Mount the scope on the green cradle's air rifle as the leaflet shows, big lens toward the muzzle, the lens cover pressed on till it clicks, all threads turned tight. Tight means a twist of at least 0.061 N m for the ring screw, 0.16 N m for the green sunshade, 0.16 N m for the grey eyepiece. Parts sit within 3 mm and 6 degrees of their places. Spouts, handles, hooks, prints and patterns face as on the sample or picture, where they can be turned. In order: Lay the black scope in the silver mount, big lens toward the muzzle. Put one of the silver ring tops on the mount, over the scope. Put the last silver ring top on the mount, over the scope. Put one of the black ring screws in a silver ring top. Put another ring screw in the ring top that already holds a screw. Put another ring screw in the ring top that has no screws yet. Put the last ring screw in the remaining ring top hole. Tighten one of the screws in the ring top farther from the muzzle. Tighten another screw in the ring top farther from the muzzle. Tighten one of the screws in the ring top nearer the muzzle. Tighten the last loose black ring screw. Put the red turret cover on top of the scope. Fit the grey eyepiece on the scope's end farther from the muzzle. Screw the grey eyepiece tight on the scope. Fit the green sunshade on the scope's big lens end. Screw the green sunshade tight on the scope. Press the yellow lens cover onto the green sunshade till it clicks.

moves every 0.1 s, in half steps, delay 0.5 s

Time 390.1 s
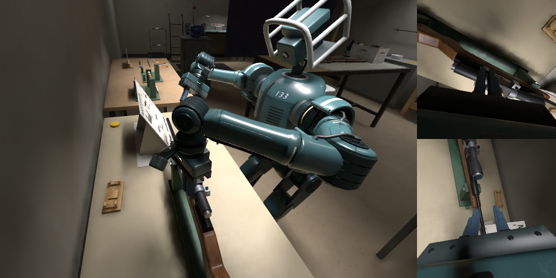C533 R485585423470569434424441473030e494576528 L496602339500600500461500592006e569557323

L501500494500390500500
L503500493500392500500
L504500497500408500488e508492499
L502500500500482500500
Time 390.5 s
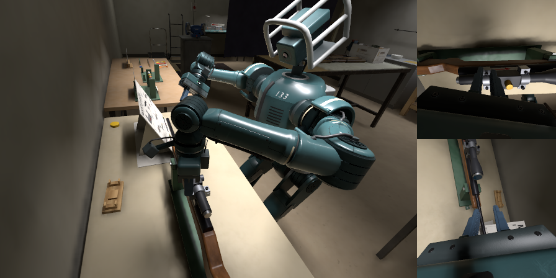C533 R485585423469569434424441473030e494576528 L496601339500600500475500597012e569557323

L496500503500564500500
L497500505500602500500
L497500507500608500500
L499500506500610500500e492498503
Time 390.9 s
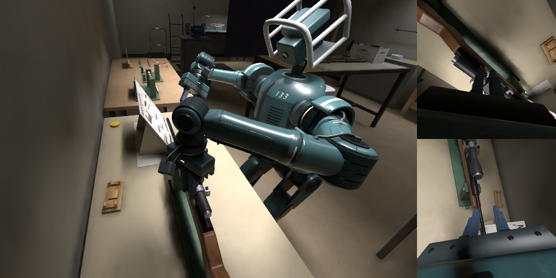C533 R485585423469569434424441473030e494576528 L497602338500600500414500551007e570556322

L499500506500594500510
L500500500500516500506
L501500496500434500500
L503500493500398500500
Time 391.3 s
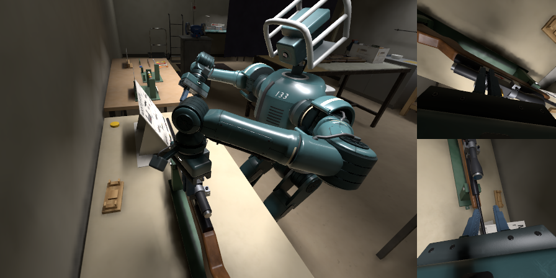C533 R485585423470569434424441473030e494576528 L496602339500600500461500592006e569557323

L503500495500392500500
L503500495500392500500
L503500495500408500488
L502500500500482500500e504496499
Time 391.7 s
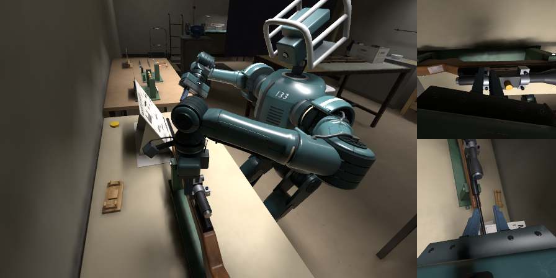C533 R485585423470569434424441473030e494576528 L496602339500600500475500597012e569557323

L496500503500564500500
L497500505500602500500
L497500507500602500500
L499500504500562500500
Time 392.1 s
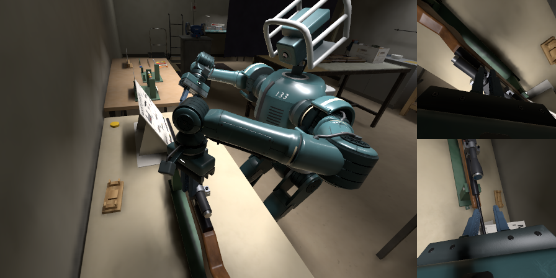C533 R485585423469569434424441473030e494576528 L497602338500600500414500552007e570556322

L500500502500520500500
hold
hold
L500500502500546500500
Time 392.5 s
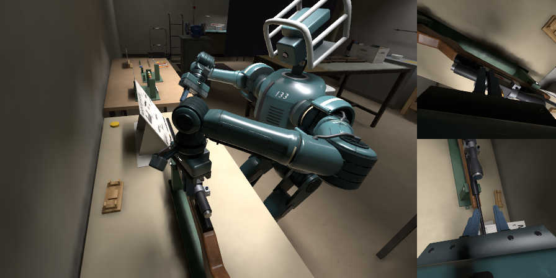C533 R485585423470569434424441473030e494576528 L496602339500600500460500592006e569557323

L501500504500578498510e498498502
L500500502500516498506
L499498496500434500500
L501500496500398502500
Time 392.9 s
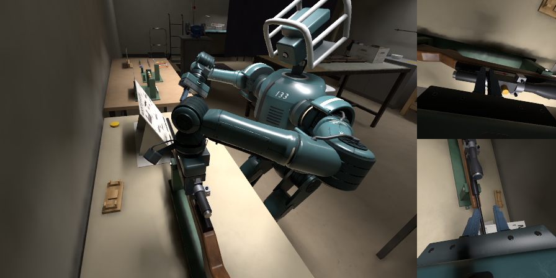C533 R485585423470569434424441473030e494576528 L496602339500600500468500595006e569558322

L503500493500392502500
L503500493500392500500
L503500495500406500488e506490499
L500500500500484500500
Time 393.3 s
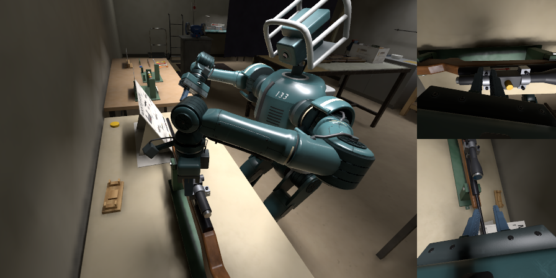C533 R485585423469569434424441473030e494576528 L496602339501600500475500597012e569557323

L499500504500566500500
L497500507500602500500
L497500507500608500500
L499500506500608500500
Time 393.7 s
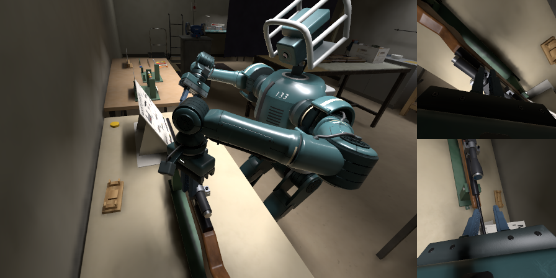C533 R485585423470569434424441473030e494576528 L497602338500600500414500552007e570556322

L501498506500592498510
L500500502500518498506e502496502
L499500496500436500500
L501500494500398500500
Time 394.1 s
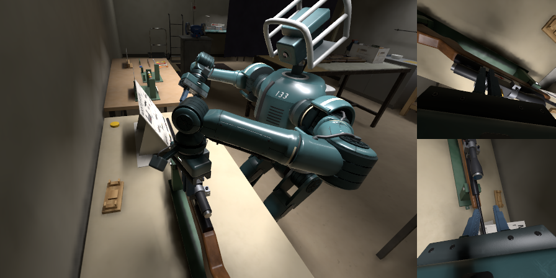C533 R485585423470569434424441473030e494576528 L496602339500600500462500592006e569557322

L503500493500392500500
L505500495500392502500
L504500497500408502488e508490499
L500500500500484500500
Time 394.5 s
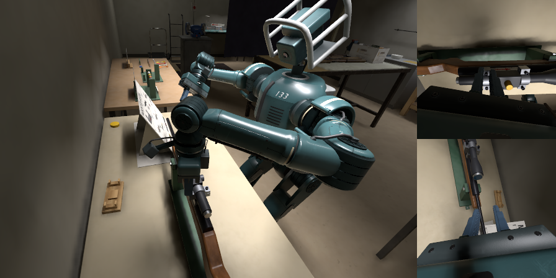C533 R485585423469569434424441473030e494576528 L496602339501600500476500597012e569557323

L496500503500564498500
L497500505500600500500
L497500505500608500500
L497500507500608500500
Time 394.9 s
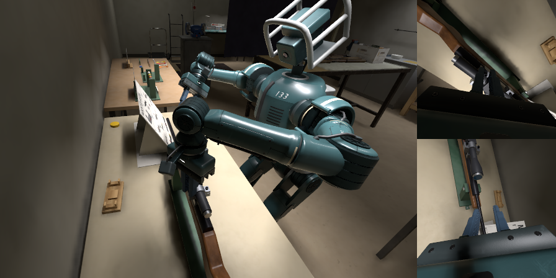C533 R485585423469569434424441473030e494576528 L497602338500600500415500552008e570556322

L499500506500592500510
L500500500500518500506
L501500496500436500500e504488501
L501500494500400500500
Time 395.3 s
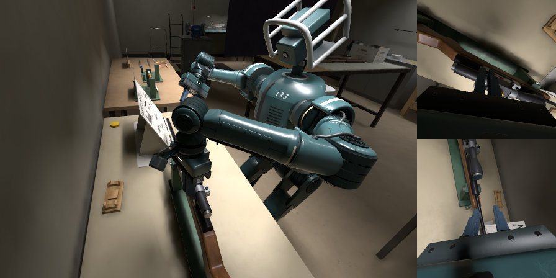C533 R485585423469569434424441473030e494576528 L496602339500600500462500592006e569557323

L501498496500394502500
L503500495500392502500
L505500495500406500488
L502500500502484500500
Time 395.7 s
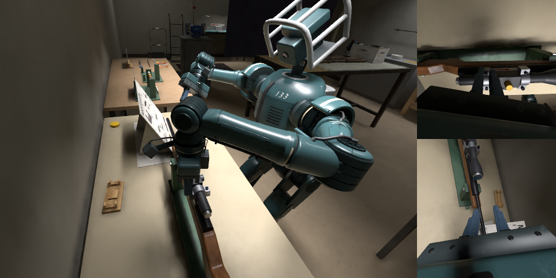C533 R485585423470569434424441473030e494576528 L496602339501600500475500597012e569557323

L496500503500566500500
L497500505500600500500
L497500507500606500500e492498503
L499500506500608500500
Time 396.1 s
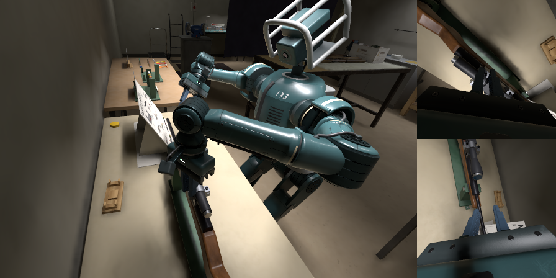C533 R485585423469569434424441473030e494576528 L497602338500600499415500552007e570556322

L499500506500592500510
L500500500500516500506
L501500496500436500500
L501500494500400500500
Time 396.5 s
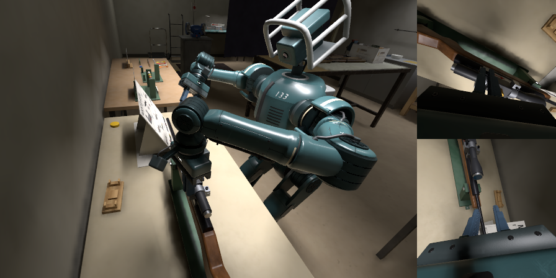C533 R485585423469569434424441473030e494576528 L496602339500600500462500592006e569557323

L503500495500394500500
L503500495500392500500
L503500495500408500488e508492499
L502500498500484500500
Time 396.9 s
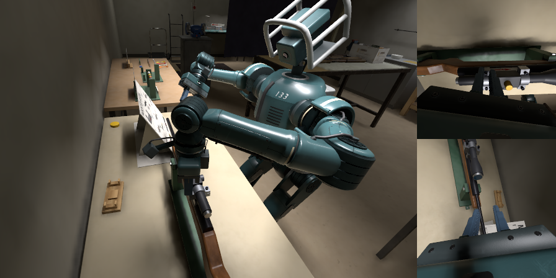C533 R485585423469569434424441473030e494576528 L496602339500600500476500597012e569557323

L496500503500564500500
L497500507500600500500
L497500507500606500500
L499498506500608500500
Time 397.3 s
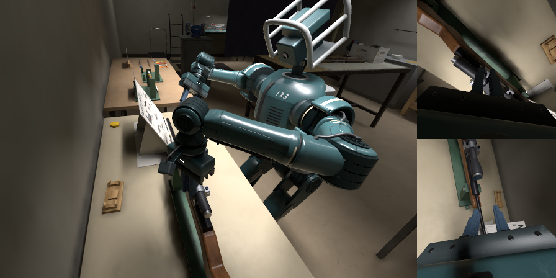C533 R485585423469569434424441473030e494576528 L497602338500600500415500553007e570556322

L501498506500592500510e494496503
L500498502500516500506
L501500496500436500500
L501502494500400500500
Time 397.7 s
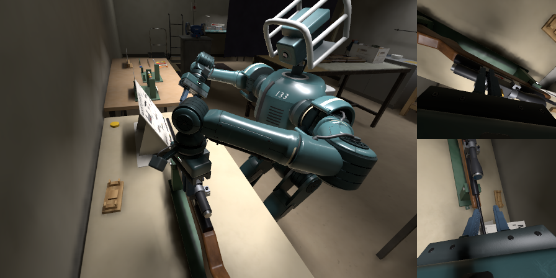C533 R485585423470569434424441473030e494576528 L496602339500600500462500593006e569558322

R500500500 L503500493500394500500
L503500495500394500500
L504500497500408500488
L502500500500484500500
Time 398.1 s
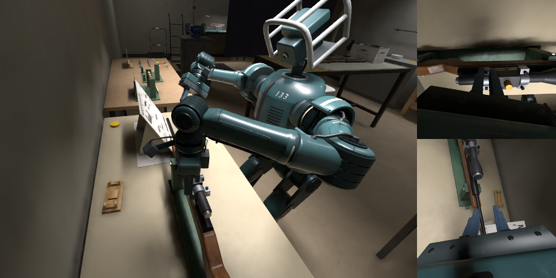C533 R485585423469569434424441473030e494576528 L496602339500600500476500597012e569557323

L496500503500564500500
L497500505500600500500e492498503
L497500507500606500500
L499500506500606500500
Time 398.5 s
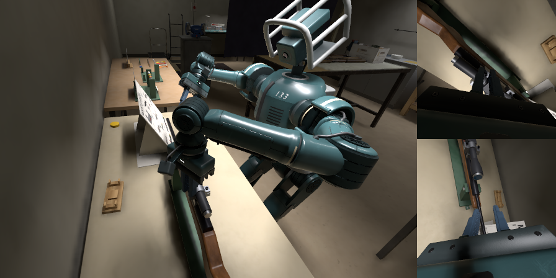C533 R485585423469569434424441473030e494576528 L497602338500600500415500553007e570556322

L499500506500592500510
L500500500500516500506
L501500496500436500500
L501500496502400500500
